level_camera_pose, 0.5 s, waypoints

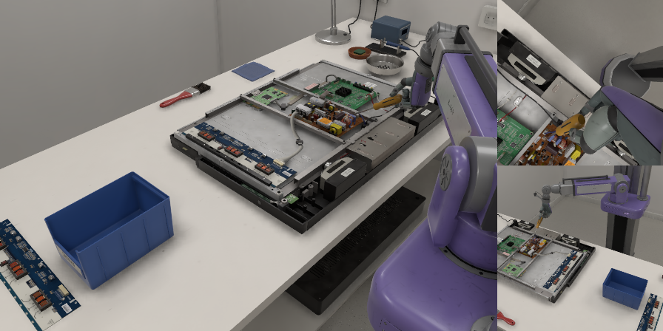R 408 616 1135, -57 59 57, 42 81 -42, 2, tips 16 31 121, 16 63 122, 7 32 70, -8 29 65, -17 31 57. Camera 1596, -1 59 80, 100 2 0
R602654534443559557542581458002t500500500i500500500m500500500r500500500l500500500

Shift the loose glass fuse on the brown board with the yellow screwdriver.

R602655534443559557542580458000t503530486i506465485r500500498l501500501
